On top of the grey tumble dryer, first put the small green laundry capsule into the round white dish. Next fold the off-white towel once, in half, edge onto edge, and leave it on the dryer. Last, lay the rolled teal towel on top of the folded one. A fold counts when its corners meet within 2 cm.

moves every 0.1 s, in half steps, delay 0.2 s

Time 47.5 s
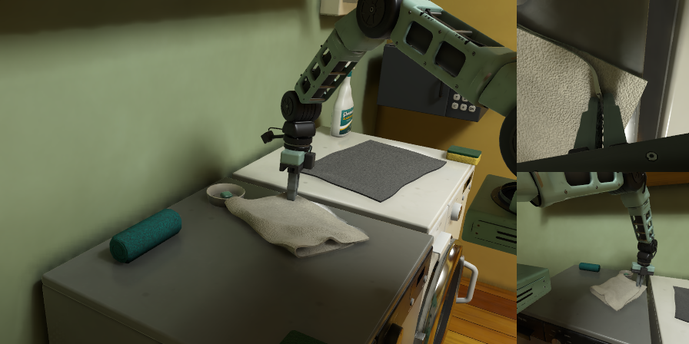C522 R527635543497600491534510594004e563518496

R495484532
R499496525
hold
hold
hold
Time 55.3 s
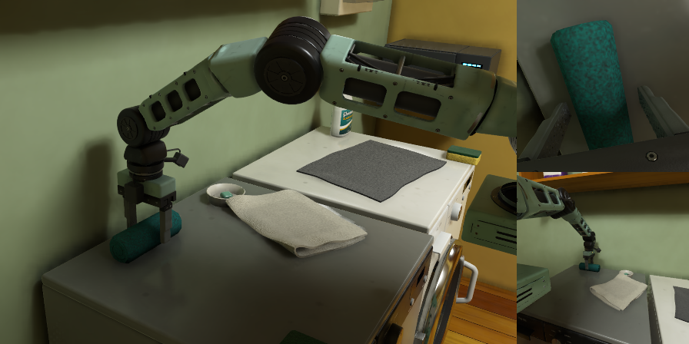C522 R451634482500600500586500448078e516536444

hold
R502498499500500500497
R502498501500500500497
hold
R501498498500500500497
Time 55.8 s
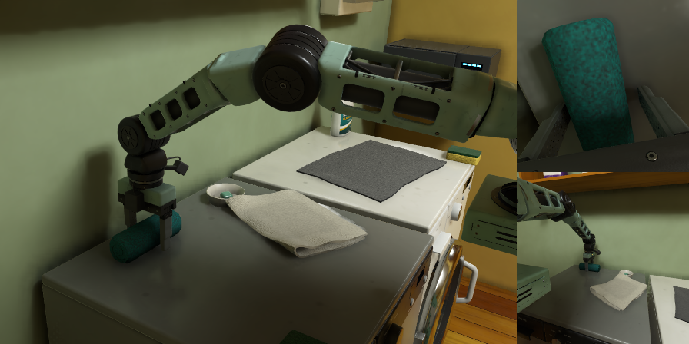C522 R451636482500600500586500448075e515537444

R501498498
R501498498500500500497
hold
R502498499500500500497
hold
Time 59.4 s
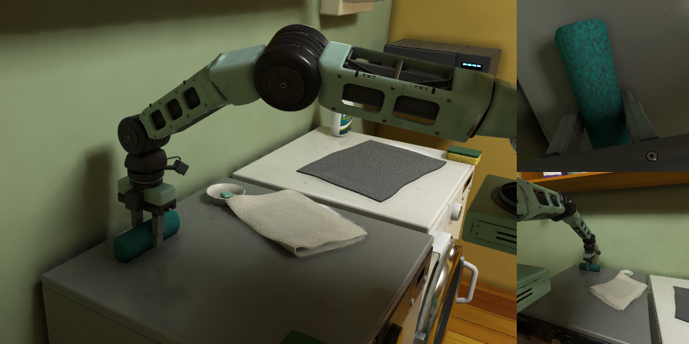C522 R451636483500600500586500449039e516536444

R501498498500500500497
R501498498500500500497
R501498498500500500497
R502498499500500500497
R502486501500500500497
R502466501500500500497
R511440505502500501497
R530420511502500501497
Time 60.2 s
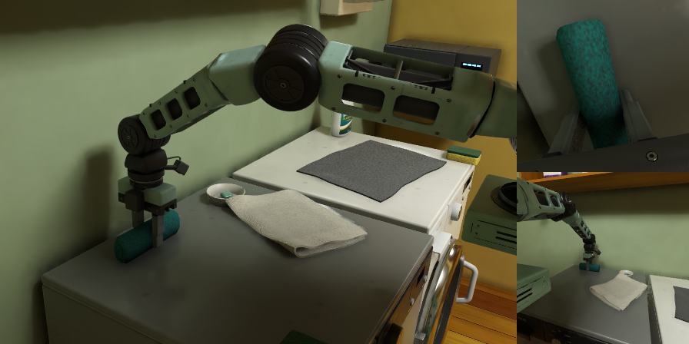C522 R451634483500600500586500449037e516535444

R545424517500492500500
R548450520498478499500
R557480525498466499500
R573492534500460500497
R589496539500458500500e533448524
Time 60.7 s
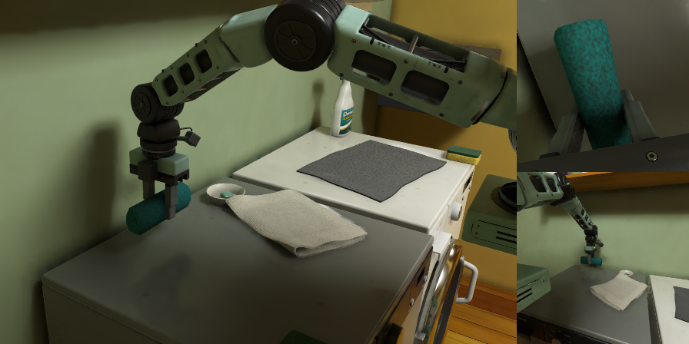C522 R459620486500600500590500457041e521518445

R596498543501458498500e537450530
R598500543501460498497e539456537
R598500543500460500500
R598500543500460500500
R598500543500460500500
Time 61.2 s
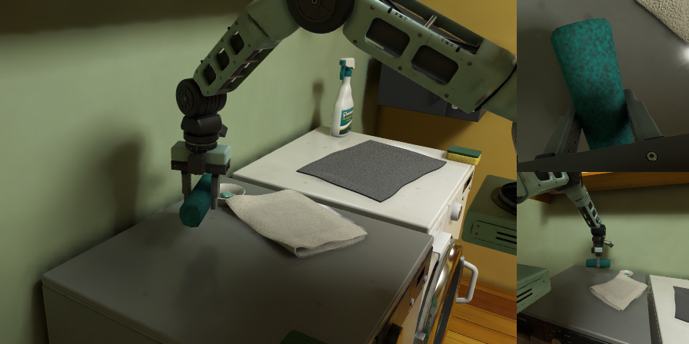C522 R481620497500600500600500490046e530506453

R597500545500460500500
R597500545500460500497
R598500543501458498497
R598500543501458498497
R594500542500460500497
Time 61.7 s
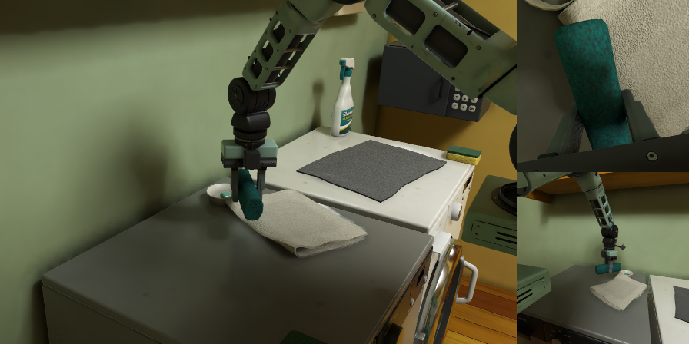C522 R507621510500600500596500529042e543498466

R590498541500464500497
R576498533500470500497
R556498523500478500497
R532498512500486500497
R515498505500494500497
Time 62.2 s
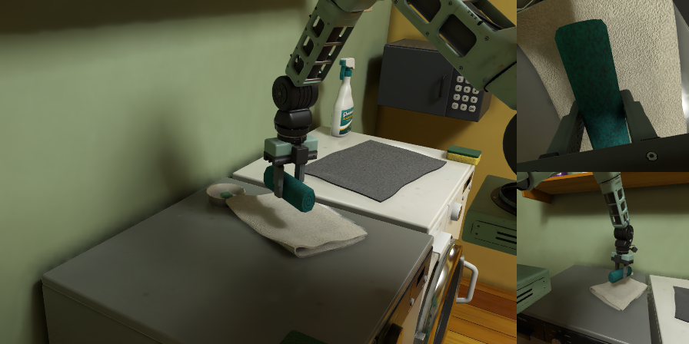C522 R526621518500600500585500553040e556495476

R504498499500498500497
R501498498500500500497
R501498498500500500497
R501496498500500500497
R501496498500500500497
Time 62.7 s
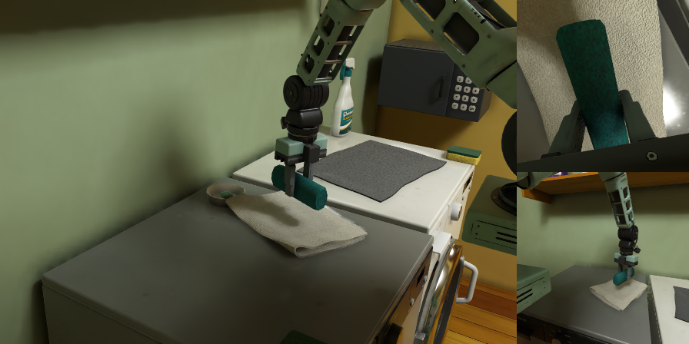C522 R528621520500600500582500557038e557495477

R501504496500500500497
R501520496502500501497
R501532496502500501497
R501538498500500500497
R501538498500500500497
R502536499500500500497
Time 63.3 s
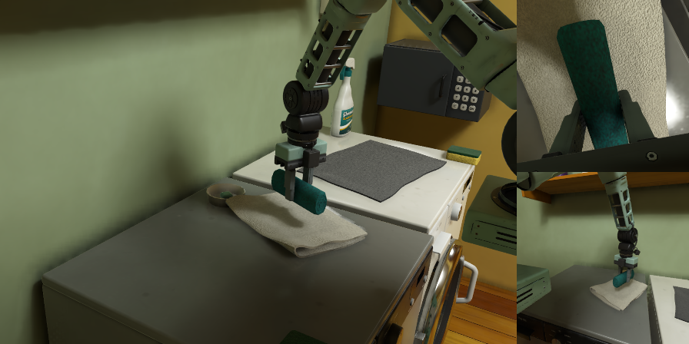C522 R528626520500600500582500557036e556498479

R501524498500500500538
R501510498
hold
hold
hold
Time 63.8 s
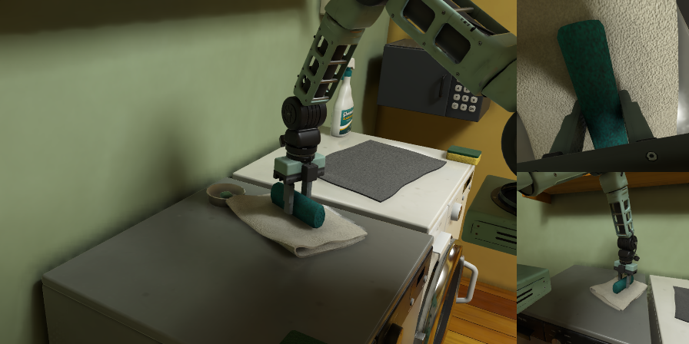C522 R528633520500600500582500557036e554502481

hold
hold
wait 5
R501476496
R499450496
R498418493
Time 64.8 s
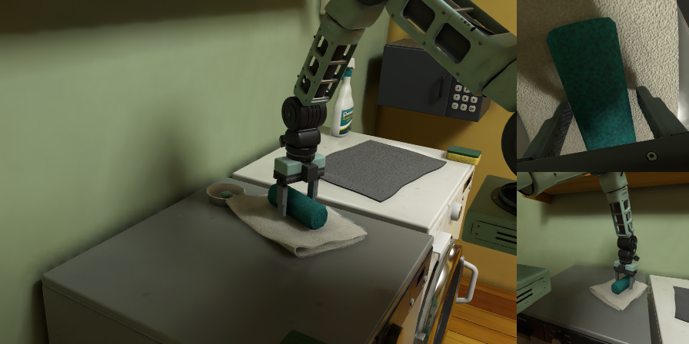C522 R529632520500600500582500557074e555501481

R496400486
R484400462
R471414435
R458436410
R453454397
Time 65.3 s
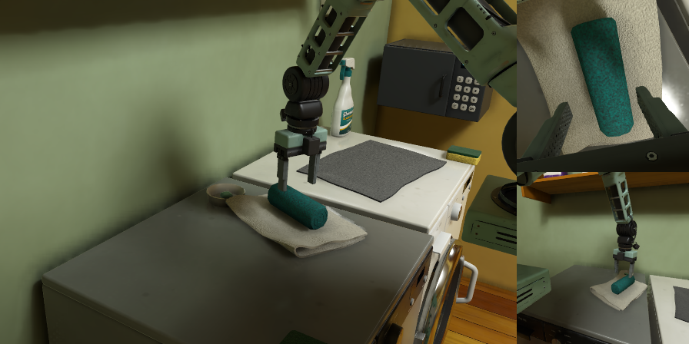C522 R526612515500600500582500557074e558486469

R451466392
R451470392
R451470396
R457472406
R468478426
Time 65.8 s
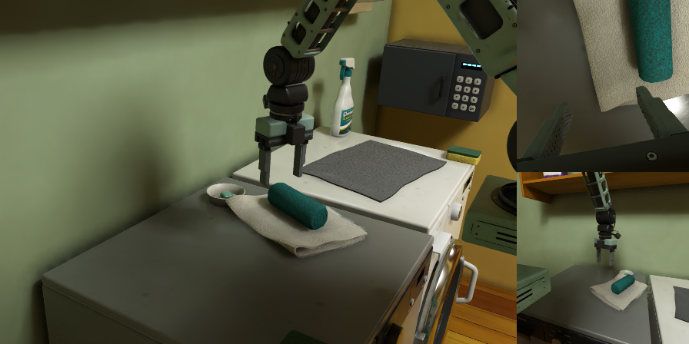C522 R515602490500600500582500557074e555478451

R477486450
R489492474
hold
R501498496
hold
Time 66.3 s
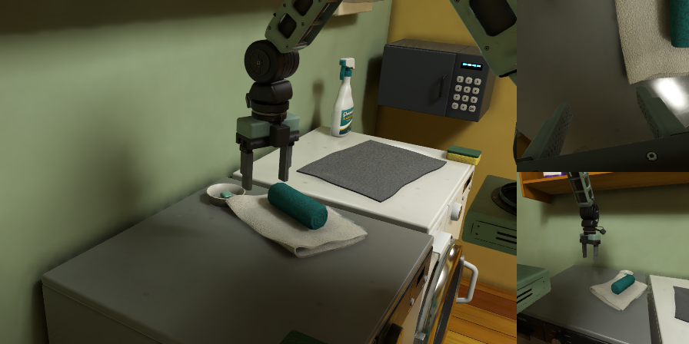C522 R508598477500600500582500557074e555475444

hold
hold
hold
hold
hold
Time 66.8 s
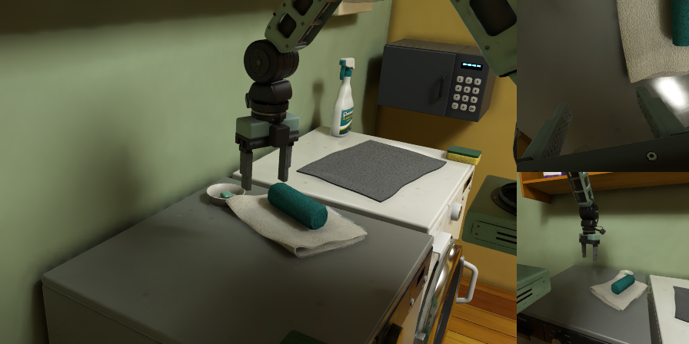C522 R508598476500600500582500557074e554475444

hold
hold
hold
hold
hold
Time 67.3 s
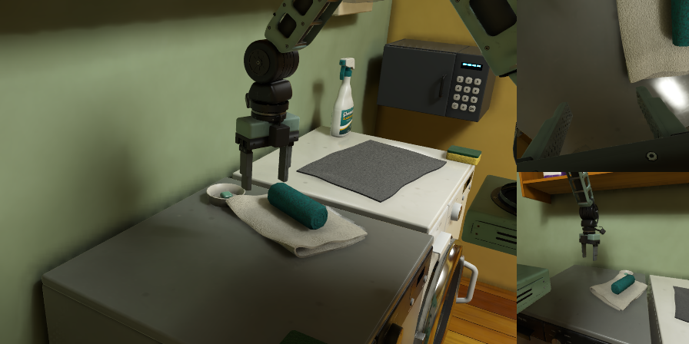C522 R508598476500600500582500557074e555476444

done
